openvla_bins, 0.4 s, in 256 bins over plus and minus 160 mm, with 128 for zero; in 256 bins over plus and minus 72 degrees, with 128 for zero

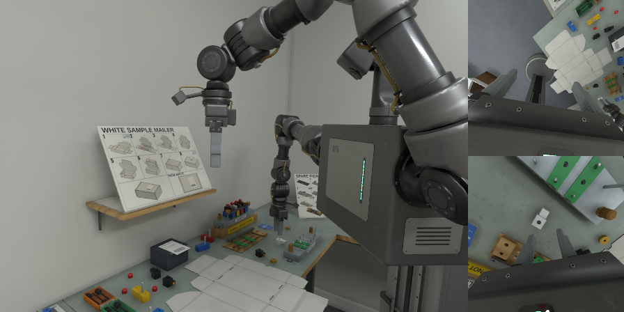R 219 371 1358, -3 99 12, 24 12 -96, 42. L -44 5 635, -3 99 12, -8 -12 99, 110. Camera 605, 3 -99 -12

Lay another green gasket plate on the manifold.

54 134 148 127 185 135 97 128 128 128 128 128 128 255
